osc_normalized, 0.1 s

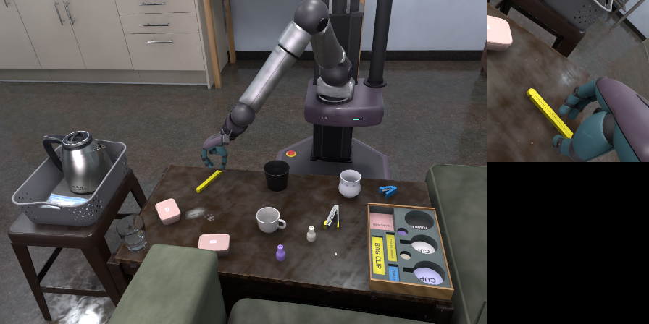R 386 -392 85, 0 0 -100, -10 -99 0, 29, tips 15 25 124, 24 69 126, 6 69 125, -10 41 66, -21 39 60. Base. Camera 1445 7 908, -78 -22 -59, -21 97 -9

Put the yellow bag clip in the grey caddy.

[0.000, -0.020, -0.050, 0.002, -0.002, -0.036, 0.39, 0.000, 0.000, 0.000, 0.000, 0.000, 0.000, 0.000, 0.000, 0.000, 0.000, 0.000, 0.000, 0.000, 0.000, 0.000, 0.000, 0.000, 0.000]
